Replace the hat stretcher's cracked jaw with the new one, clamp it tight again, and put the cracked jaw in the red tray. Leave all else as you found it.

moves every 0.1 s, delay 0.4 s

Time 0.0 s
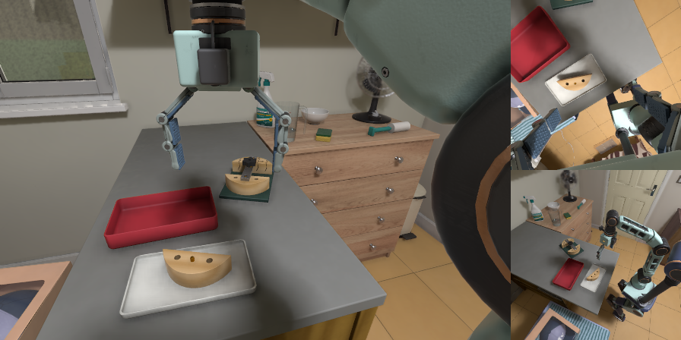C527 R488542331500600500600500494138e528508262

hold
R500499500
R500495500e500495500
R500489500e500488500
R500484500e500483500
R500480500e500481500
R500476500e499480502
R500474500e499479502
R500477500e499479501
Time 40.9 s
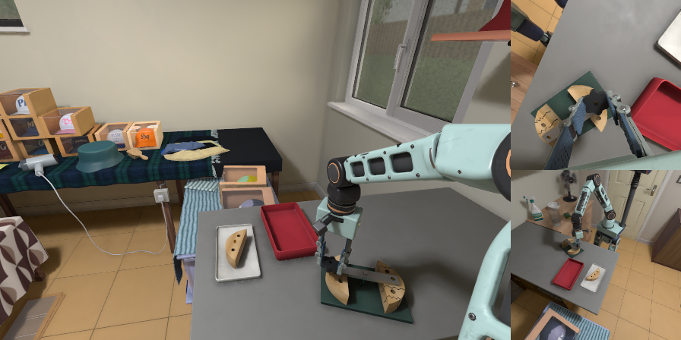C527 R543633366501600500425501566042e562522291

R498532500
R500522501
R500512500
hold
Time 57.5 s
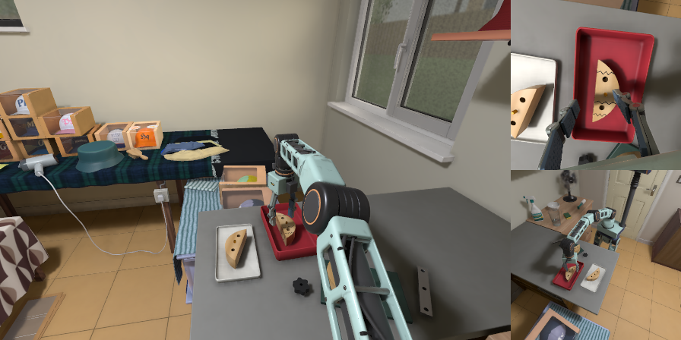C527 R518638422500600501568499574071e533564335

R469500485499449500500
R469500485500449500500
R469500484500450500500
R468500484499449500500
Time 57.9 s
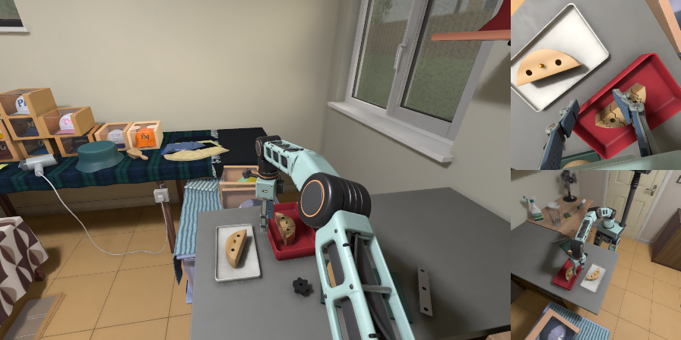C527 R506638416500600500508500600071e532559333

R469500485499450500500
R471501487499453500500
R475500488499459500500
R482501491499471500500
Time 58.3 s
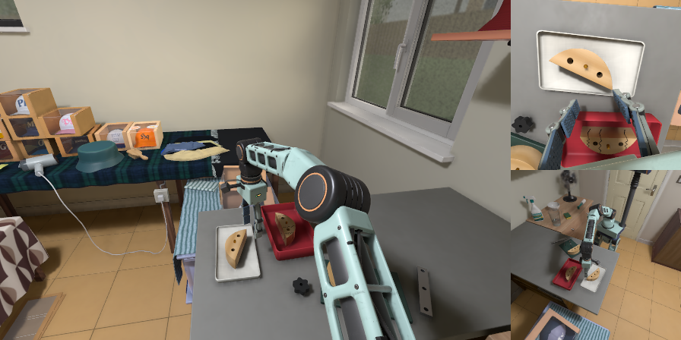C527 R492638410500600500437500577071e530555331

R490500495500483501500
R496500498500493501500
R500499500500498500500
R500500500
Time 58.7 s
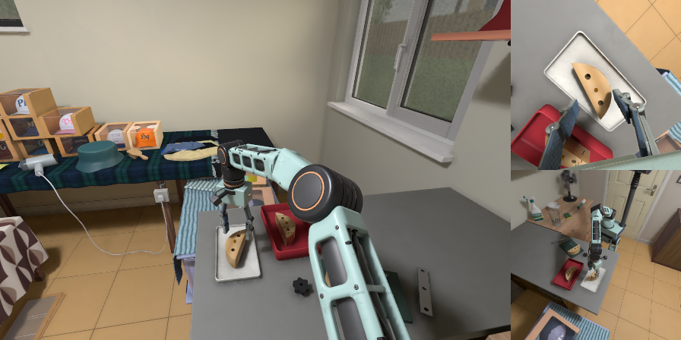C527 R481638404501600500403501526071e527555330

hold
hold
R499505497
R498512495500499500500
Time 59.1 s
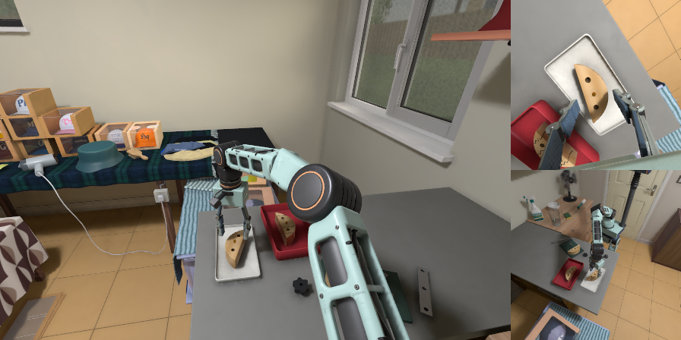C527 R480638404500600500402500522071e527555330

R498521497
R500528499
R500525500
R500516500
R500507500
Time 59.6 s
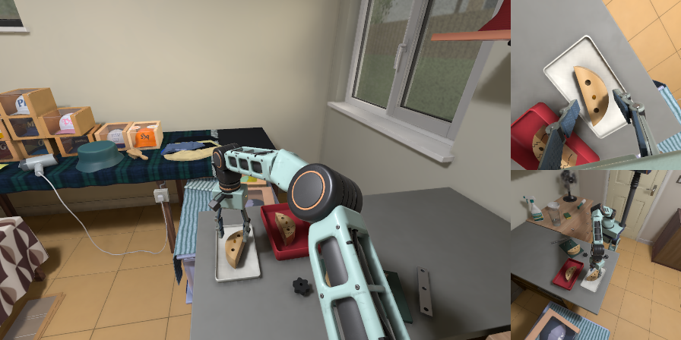C527 R480641403500600500402500521071e527555331

hold
R500500500
R500499500500500500460
R500500500500500500460
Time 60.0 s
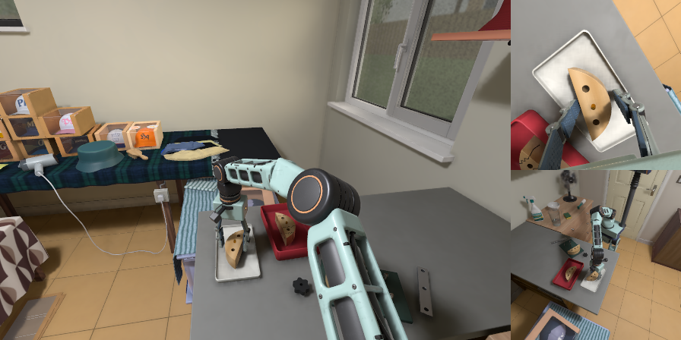C527 R480650402500600500402500521072e527558332

R500500500500500500460
R500500500500500500460
R500500500500500500460
R500500500500500500490
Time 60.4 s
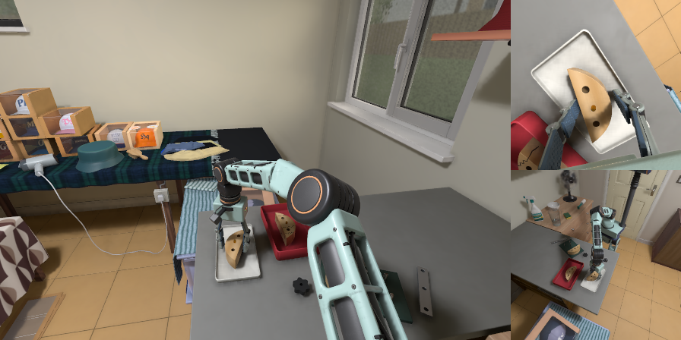C527 R480650402500600500402500521058e527558332

R500500500500500500490
R500500500500500500490
hold
hold
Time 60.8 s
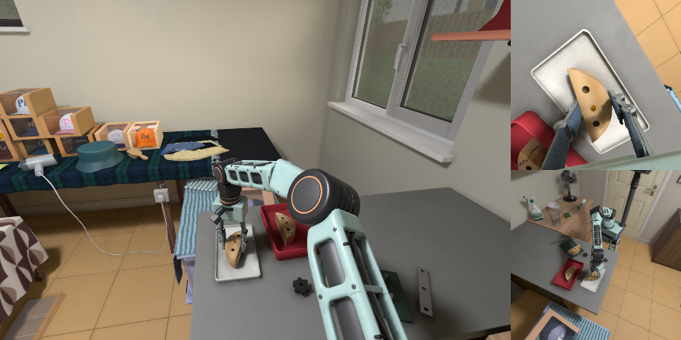C527 R480650402500600500402500521053e527558332

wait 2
R501492500500501500500
R504482499500503500500
R516468495500512501500
R530458489500523501500
R546455484500535500500e529460474
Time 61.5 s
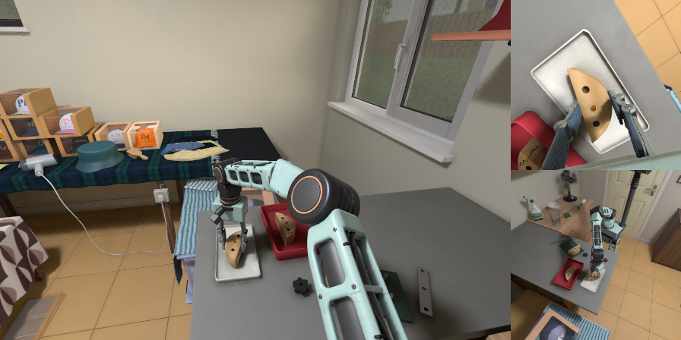C527 R480649402500600500402500522053e528557331

R556462480500544500500
R563477478499550500500
R565489477499551500500
R565497477499551500500
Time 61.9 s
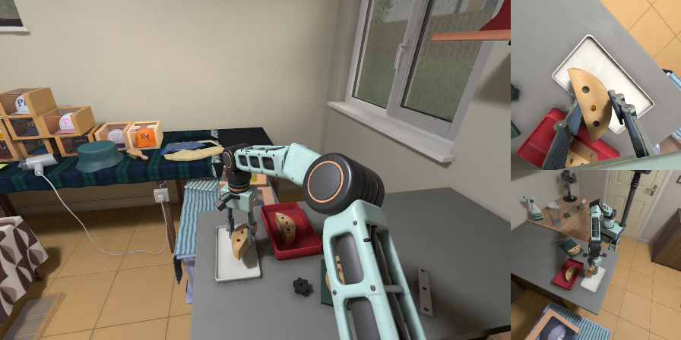C527 R495631397500600501419499558053e536544324

R563499478499550500500
R564500478499551500500
R565499478499551499500
R564499478499550499500
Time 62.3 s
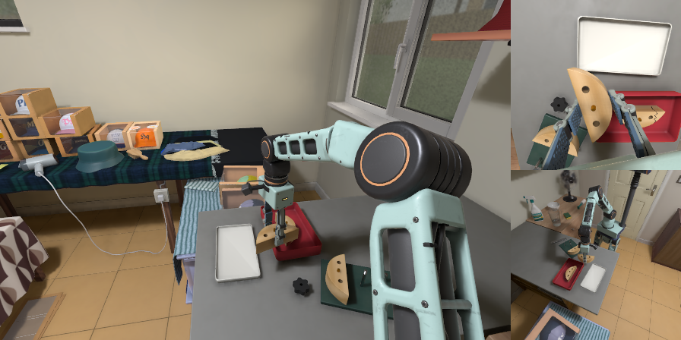C527 R519627389499600501472499596053e546530309

R564500477500551499500
R564500477500551500500
R563499478500550500500
R563500479499550500500
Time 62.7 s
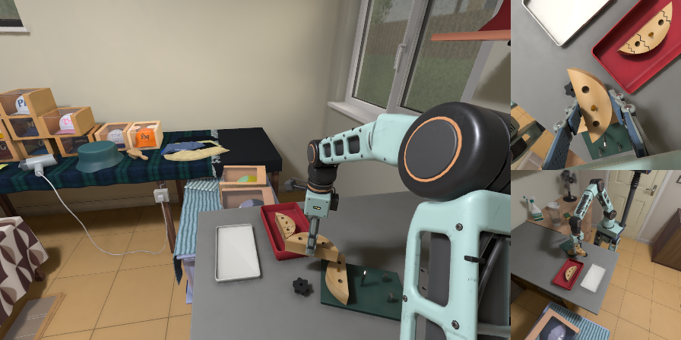C527 R550627378500600500555500584053e551523298

R562503478499549500500
R554511481500543499500
R545519484500535499500
R528522490500522499500
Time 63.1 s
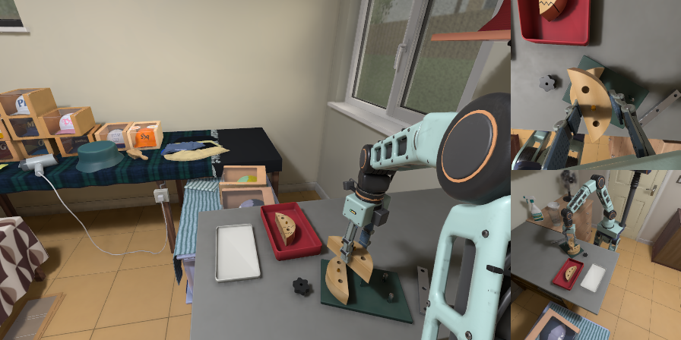C527 R574627370499600500595501532053e555520292

R515519495499512499500
R504511499
hold
R500500500
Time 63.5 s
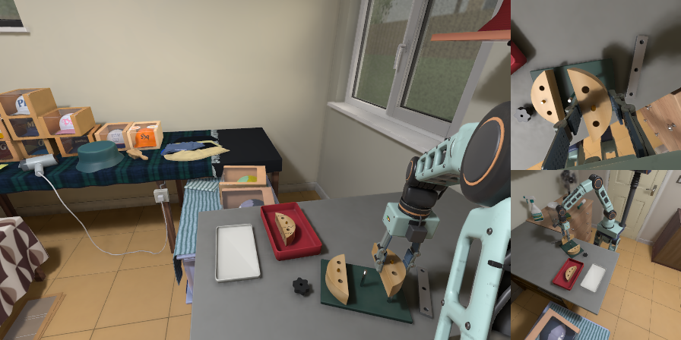C527 R594636363500600500598500478053e559522293

hold
hold
hold
R499503500
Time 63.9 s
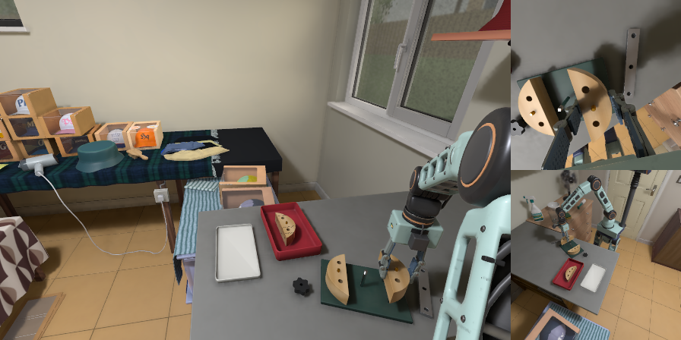C527 R595637363500600500597500476053e560523295

R499507501
R500513501
R500518500
R500521499
R500519500501500500500
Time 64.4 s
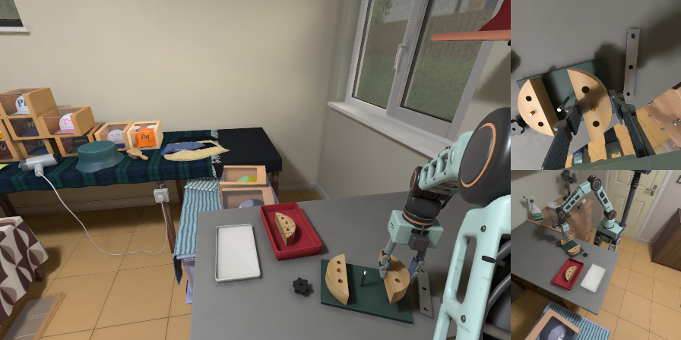C527 R595639363500600500597500476053e561524296

R500512500
R500505500
R500502500
hold
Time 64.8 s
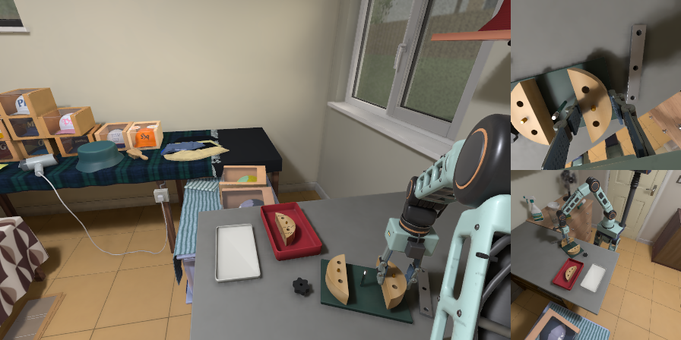C527 R595646363500600500597500476053e562526298

hold
R500501500500500500515
hold
R500500500
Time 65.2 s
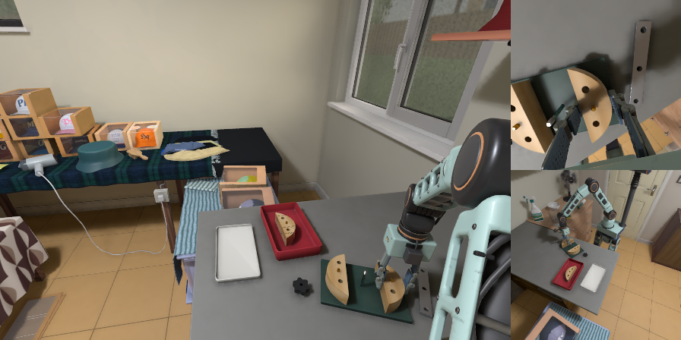C527 R595649363500600500597500476053e563527299

hold
R500495500
R500488500
R500476500
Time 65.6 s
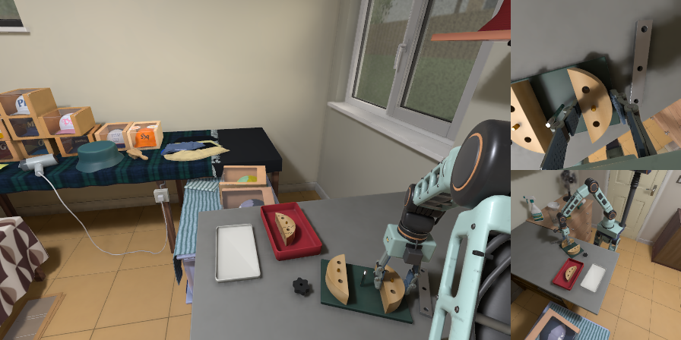C527 R595649363500600500597500476068e563527299

R500463500
R506462500500502500479
R516470501500505500500
R532487503500509500500
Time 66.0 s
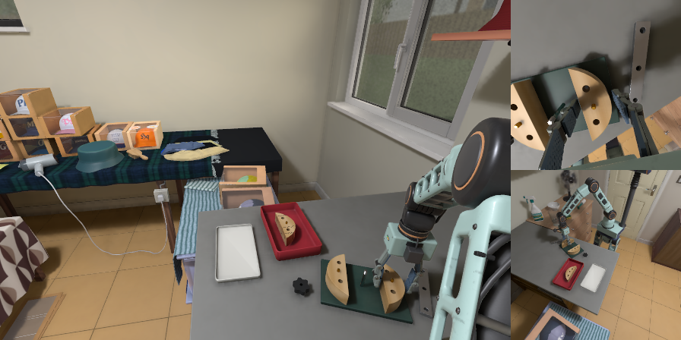C527 R595645363500600500597500476068e562525297

R547508505500513500500
R550525506500514500500
R546535505500512500500
R531533503500508500500
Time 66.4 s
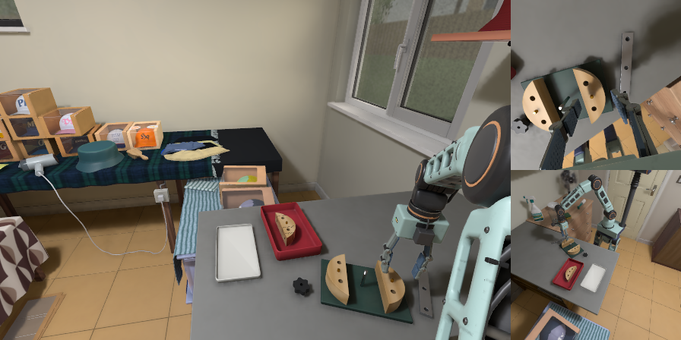C527 R602631363500600500595500469047e562523295

R516524501500505499500
R505513501
hold
hold
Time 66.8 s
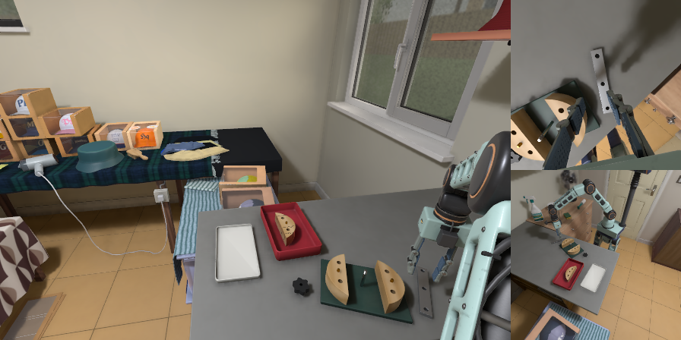C527 R619642365499600500589501454047e573535303

R500500500
hold
R500503500
R500508500
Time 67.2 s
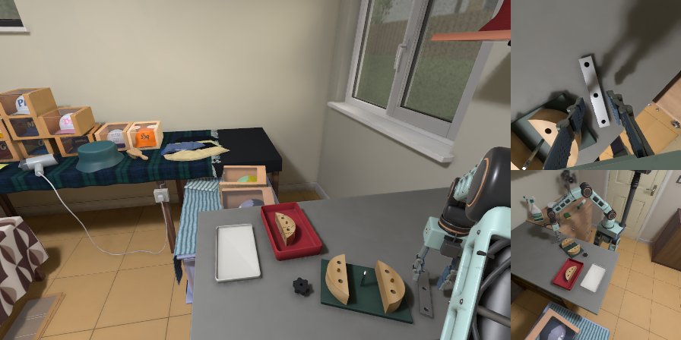C527 R622647365500600500588500452047e574536304

R500514500
R500519500
R500518500
R500510500
hold
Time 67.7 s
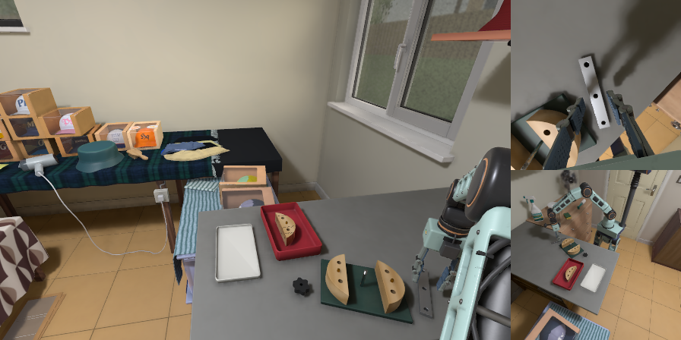C527 R622649365500600500588500452047e574537305

hold
R500500500500500500460
R500500500500500500460
R500500500500500500460
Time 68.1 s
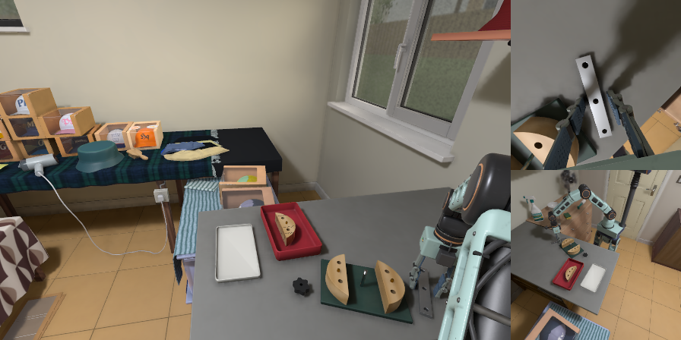C527 R622655365500600500588500452047e575539306

R500500500500500500465
hold
hold
hold
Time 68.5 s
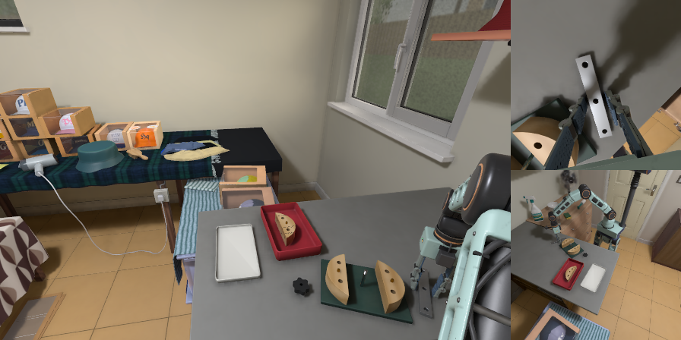C527 R622655365500600500588500452029e575539306

hold
R499492500500499500500
R497483500500496500500
R489468500500487500500e495484486
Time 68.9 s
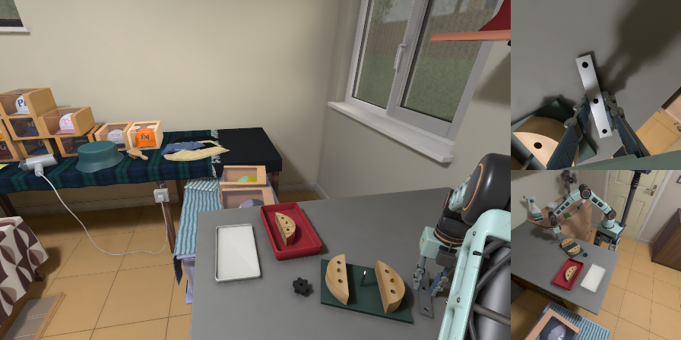C527 R622655365500600500588500452027e575539306

R480458501500477500500e490478480
R470457500500465501500
R461465501499456501500
R457480502499452500500
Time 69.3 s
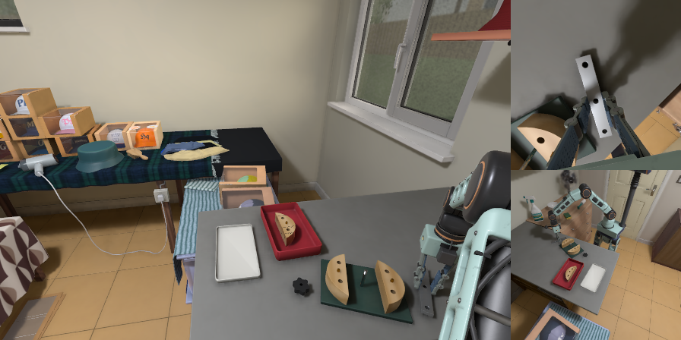C527 R620650365500600500590500456026e574535303

R457492502499450500500
R457499502500449501500
R458500501500451501500
R459500502500452501500
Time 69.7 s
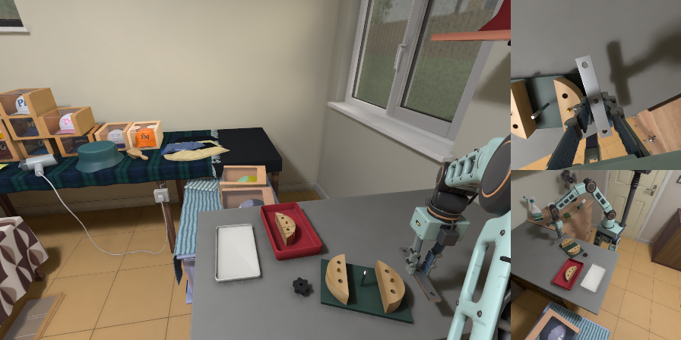C527 R607633366501600500599499511026e567526295

R461500502499455500500
R470500501499466500500
R480500501500477501500
R490500500500488501500
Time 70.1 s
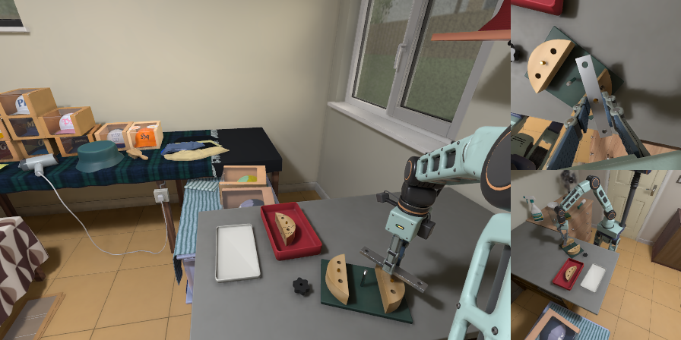C527 R588632366500600501565499576026e564522291

hold
hold
hold
R501503501
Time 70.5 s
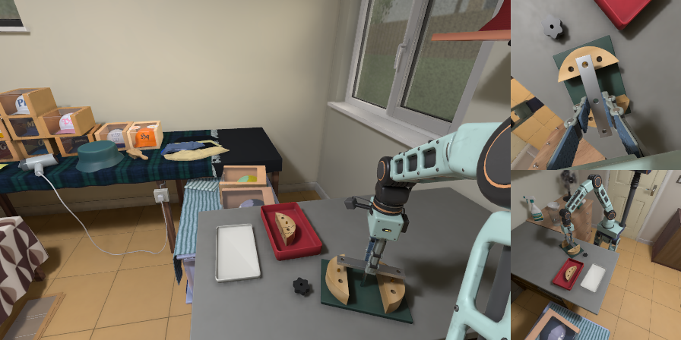C527 R576632367500600500524500597026e562521290

R501507501
R500513501
R500516500
R500516500
R500514500
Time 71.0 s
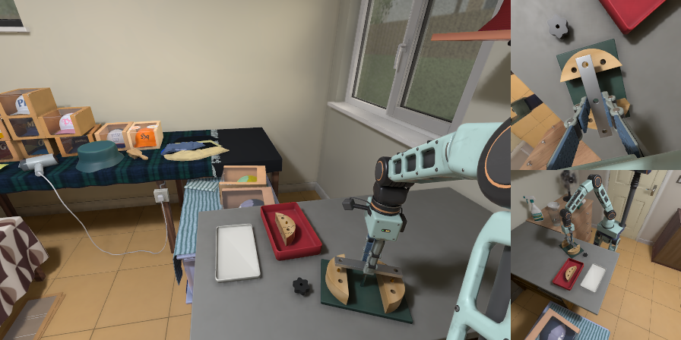C527 R576633367500600500524500597026e563522291

R500509500
hold
hold
R500503500500500500519
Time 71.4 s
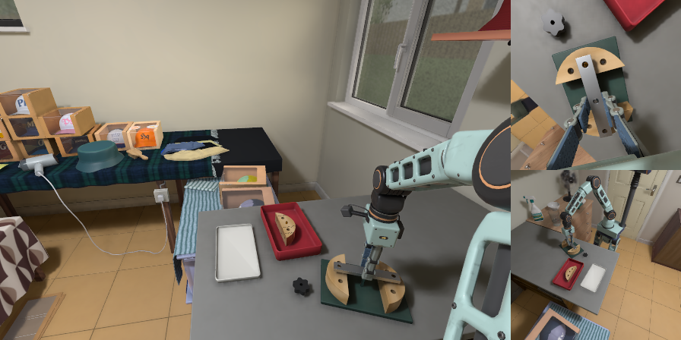C527 R576641367500600500524500597026e564524294

hold
hold
hold
hold
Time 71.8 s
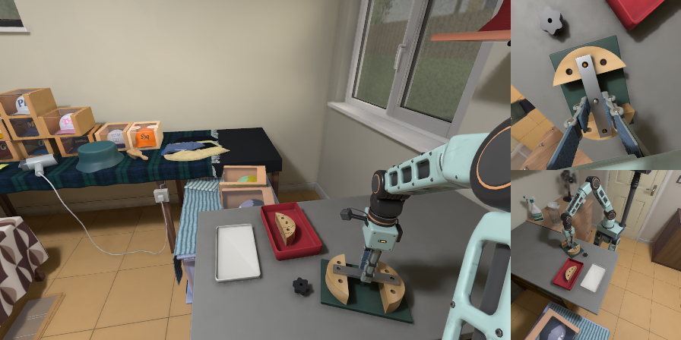C527 R576641368500600501524499597027e564524294

hold
R500495500
R500488500
R495482500500497500514
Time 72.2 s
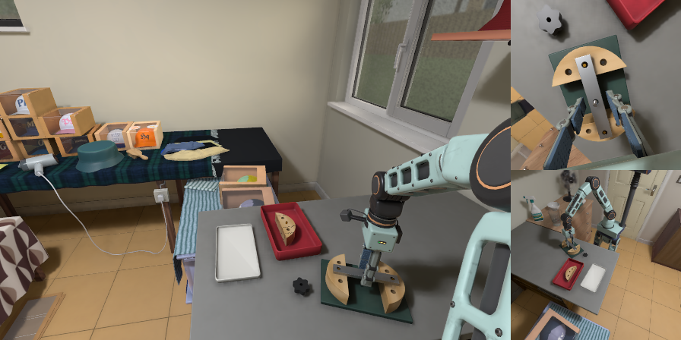C527 R576642367500600500524500597046e564524294

R486480500500492500500
R472485500500484500500
R454493499500475500500
R442501498499468500500
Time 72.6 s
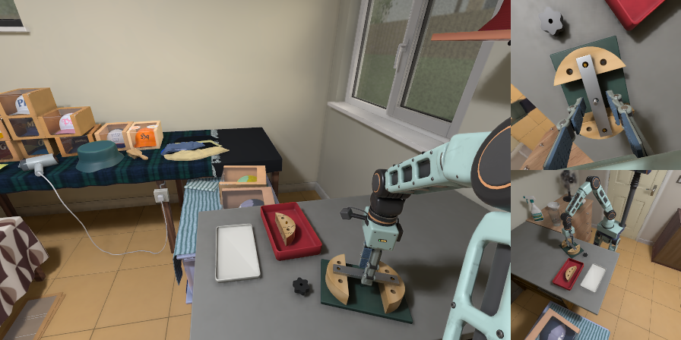C527 R575637367500600501523500597046e563523292

R435508499499464500500
R437515500500465500500
R445522499500469500500
R460522499500477501500
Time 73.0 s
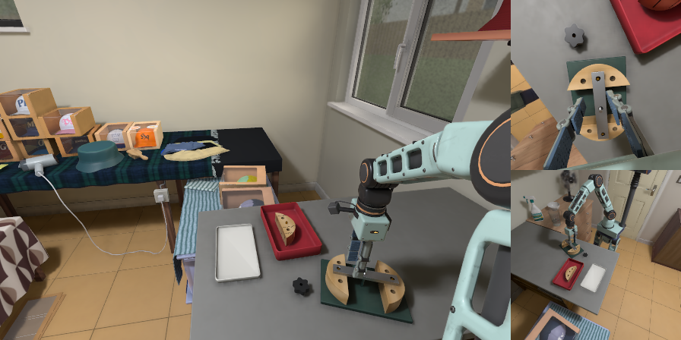C527 R558633367500600500488500599052e558520290

R477515500500487501500
R490507500500494501500
R496502499
hold
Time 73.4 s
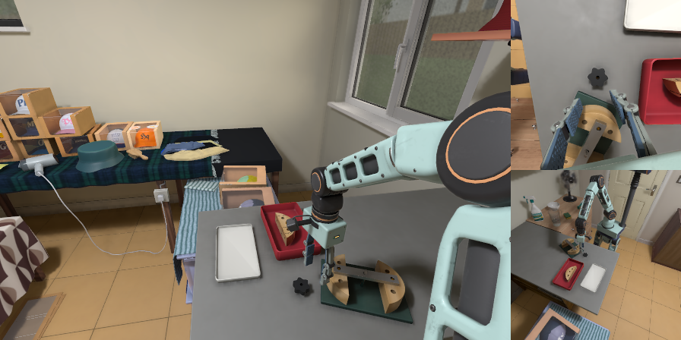C527 R535641366501600500446500584060e554522296

hold
R501500500500500500500
R501503500
R501508500
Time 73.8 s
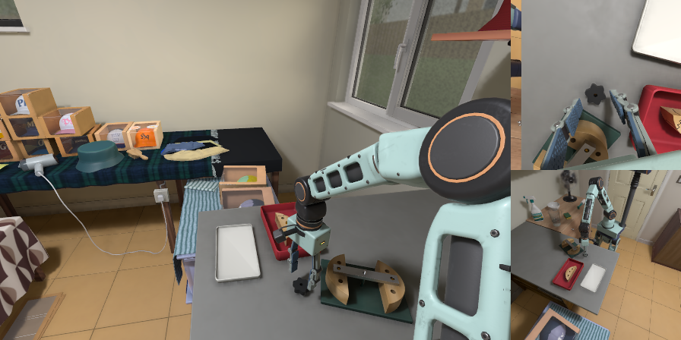C527 R531643366500600500441500581060e554523298

R500516500
R500523500
R500522500
R500515501
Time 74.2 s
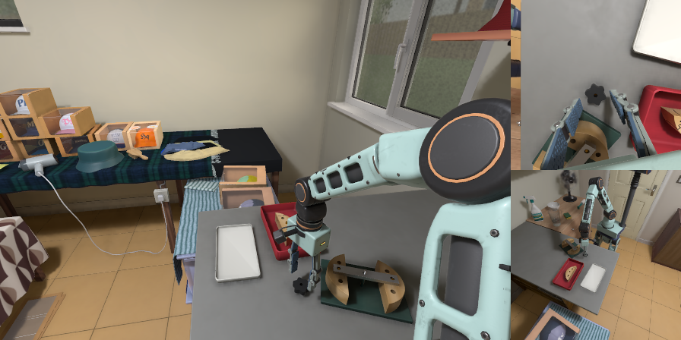C527 R532645366500600500441500581060e554523298

R500507501
hold
hold
R500500500500500500460
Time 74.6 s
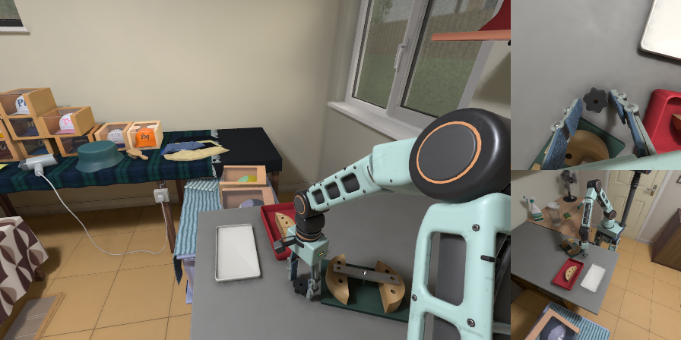C527 R532654366500600500441500581060e555527303

R500500500500500500460
R500500500500500500460
R500500500500500500460
R500500500500500500490
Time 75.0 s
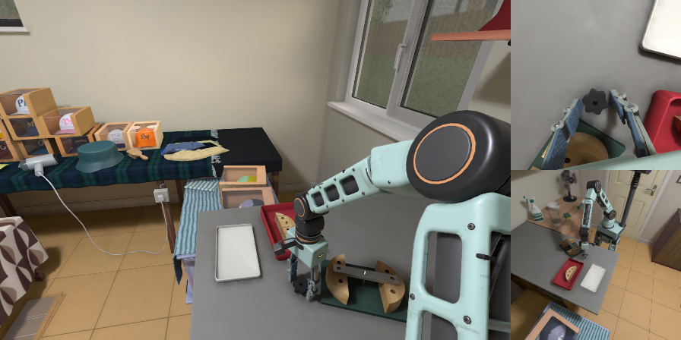C527 R532654366500600500441500581055e555527303

R500500500500500500490
R500500500500500500490
hold
hold
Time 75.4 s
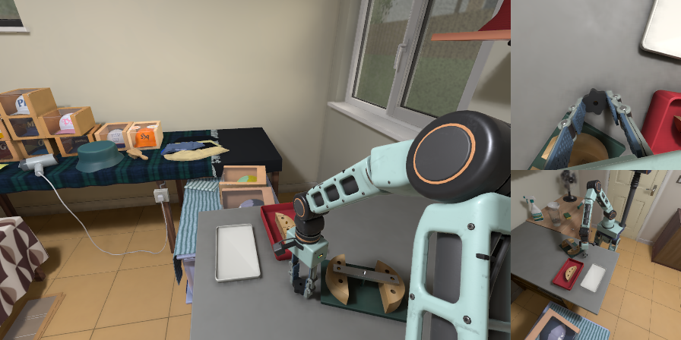C527 R532654366500600500441500581042e555527303

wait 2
R500492500
R502482500500499500500
R510468500500495500500
R520459500500490500500
R537459500500481500500
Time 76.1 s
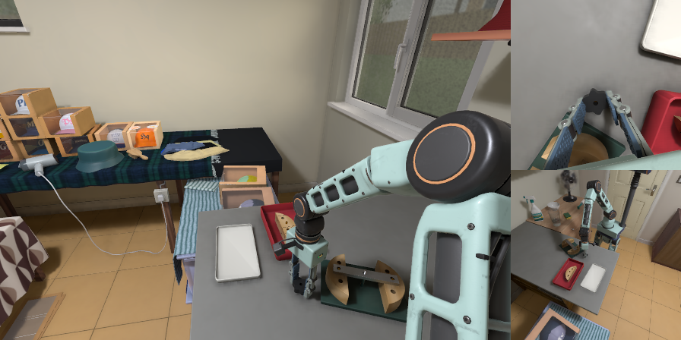C527 R532654366500600500441500581042e555527303

R552467500499473500500
R563481501499468500500e532503485
R566493502499467500500
R561499501500469500500
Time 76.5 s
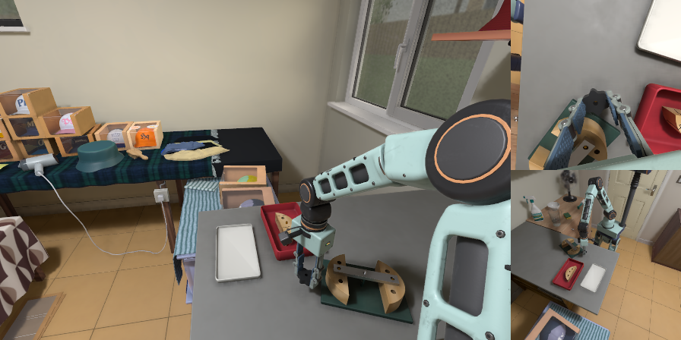C527 R541637367500600501429500571042e557521293

R549501501500474500500
R532501500500483499500
R516500501500491499500e512506498
R506500500
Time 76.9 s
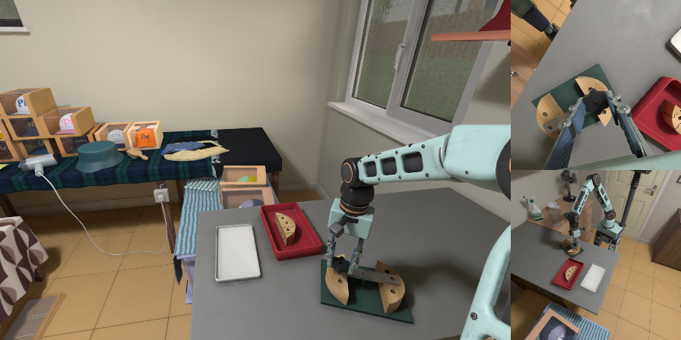C527 R564632367500600500407500536042e571524288

R502500500
hold
hold
R500502501
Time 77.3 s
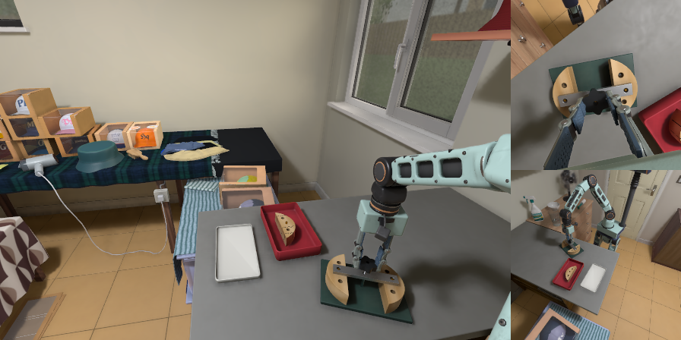C527 R576632367500600500401500514042e577527287

R499505502
R499506501
R500506500
R500508500
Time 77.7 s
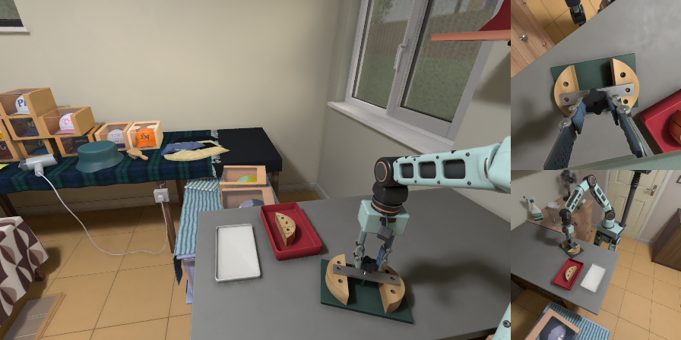C527 R577633368500600500401500514042e577527287

R499510500
hold
R500502501
hold
